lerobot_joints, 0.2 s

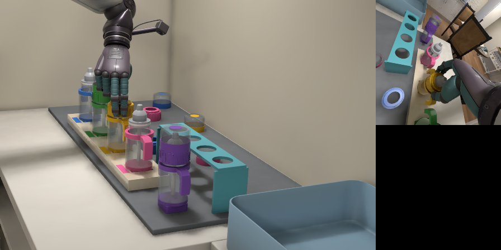R joints -3 36 7 80 -35 88 132, 544 -42 939, 0 -1 -100, -41 -91 0, 51, tips 11 13 124, 25 79 125, 7 80 126, -10 43 56, -22 42 51. Torso joints 599. Base. Camera 102 -1340 1315, 41 87 -29, 91 -41 4
{"j1.pos": -3.0, "j2.pos": 35.6, "j3.pos": 6.9, "j4.pos": 80.4, "j5.pos": -34.5, "j6.pos": 87.7, "j7.pos": 132.3, "grip.pos": 53, "thumb_x.pos": 10.8, "thumb_y.pos": 13.5, "thumb_z.pos": 123.8, "index_x.pos": 25.0, "index_y.pos": 78.9, "index_z.pos": 125.2, "middle_x.pos": 7.3, "middle_y.pos": 79.6, "middle_z.pos": 125.8, "ring_x.pos": -10.0, "ring_y.pos": 43.4, "ring_z.pos": 55.6, "little_x.pos": -21.8, "little_y.pos": 41.8, "little_z.pos": 50.6, "t1.pos": 598.5, "forward.pos": 0.0, "left.pos": 0.0, "turn_left.pos": 0.0}

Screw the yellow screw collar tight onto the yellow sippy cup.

{"j1.pos": -3.0, "j2.pos": 36.5, "j3.pos": 6.5, "j4.pos": 78.7, "j5.pos": -33.0, "j6.pos": 89.6, "j7.pos": 133.7, "grip.pos": 37, "thumb_x.pos": 21.8, "thumb_y.pos": 30.5, "thumb_z.pos": 121.8, "index_x.pos": 22.0, "index_y.pos": 69.9, "index_z.pos": 124.2, "middle_x.pos": 5.9, "middle_y.pos": 67.3, "middle_z.pos": 122.9, "ring_x.pos": -10.2, "ring_y.pos": 43.7, "ring_z.pos": 55.4, "little_x.pos": -21.4, "little_y.pos": 41.7, "little_z.pos": 50.6, "t1.pos": 598.5, "forward.pos": -0.2, "left.pos": 0.1, "turn_left.pos": 0.0}
